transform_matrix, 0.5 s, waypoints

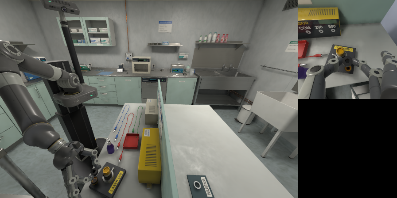R 672 -293 987, 69 20 -70, 28 -96 0, 24, tips 0 -25 175, 30 104 172, 0 22 177, -30 103 173. Base. Camera 1028 -416 1506, -42 78 -46, 88 48 1
matrix: 0.668 0.283 0.688 0.672 0.197 -0.959 0.203 -0.293 0.717 0.000 -0.697 0.987; gripper: 0.024; thumb: 0.000 -0.025 0.175; index: 0.030 0.104 0.172; middle: 0.000 0.022 0.177; ring: -0.030 0.103 0.173
base: 0.000 0.000 0.000

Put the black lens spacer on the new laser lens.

matrix: 0.668 0.341 0.662 0.703 0.240 -0.940 0.243 -0.258 0.705 -0.003 -0.709 0.997; gripper: 0.010; thumb: 0.000 -0.016 0.173; index: 0.030 0.096 0.176; middle: 0.000 0.010 0.174; ring: -0.030 0.107 0.170
